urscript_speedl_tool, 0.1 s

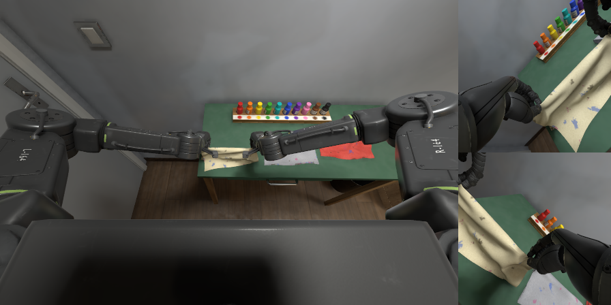R 103 595 336, 0 100 0, -13 0 99, 0, tips 14 37 103, 19 48 105, 4 45 104, -8 36 47, -18 35 42. L -94 594 337, 0 100 0, -15 0 -99, 0, tips 14 -39 101, 19 -49 105, 5 -46 103, -8 -36 47, -18 -35 43. Base. Head 0 62. Camera 1493, 0 88 47, 100 0 0

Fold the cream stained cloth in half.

speedl(in_tool([-0.012, 0.066, 0.061, 0.00, 0.00, 0.00]), a=5) # right
rq_move(255) # right
set_thumb([0.000, 0.000, 0.000]) # right
set_index([0.000, 0.000, 0.000]) # right
set_middle([0.000, 0.000, 0.000]) # right
set_ring([0.000, 0.000, 0.000]) # right
set_little([0.000, 0.000, 0.000]) # right
speedl(in_tool([-0.008, -0.056, 0.056, 0.00, 0.00, 0.00]), a=5) # left
rq_move(255) # left
set_thumb([0.000, 0.000, 0.000]) # left
set_index([0.000, 0.000, 0.000]) # left
set_middle([0.000, 0.000, 0.000]) # left
set_ring([0.000, 0.000, 0.000]) # left
set_little([0.000, 0.000, 0.000]) # left
set_base([0.000, 0.000, 0.00])
set_head([0.00, 0.00])
